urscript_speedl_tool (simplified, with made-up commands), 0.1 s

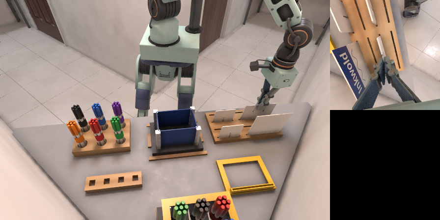R 368 526 519, 0 100 0, -11 0 99, 2. Base. Camera 625, 0 73 68, 100 0 0

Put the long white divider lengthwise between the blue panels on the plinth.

speedl(in_tool([0.002, -0.004, -0.119, 0.00, 0.00, 0.00]), a=5)
rq_move(255)
set_base([0.000, 0.000, 0.00])
